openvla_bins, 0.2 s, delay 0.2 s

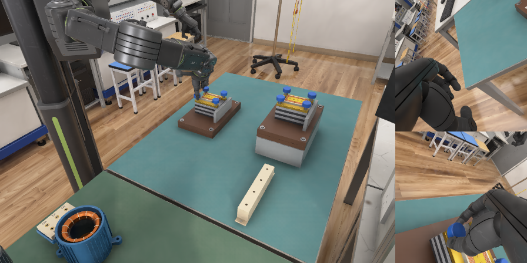R -2 -138 1063, 3 81 58, -10 -58 81, 10, tips 13 24 105, 14 56 105, 5 38 59, -8 34 53, -17 33 48. L -32 -442 1364, 4 81 58, -96 -13 25, 16, tips 14 -20 90, 14 -59 92, 5 -36 62, -8 -34 55, -18 -33 50. Base. Camera 617, -3 -81 -58

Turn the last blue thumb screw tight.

128 128 128 128 128 128 54 127 126 129 129 131 128 128 128 128 128 128 128 128 128 128 128 128 128 128 128 128 49 128 128 128 128 128 128 128 128 128 128 128 128 128 128 128 128 128 128
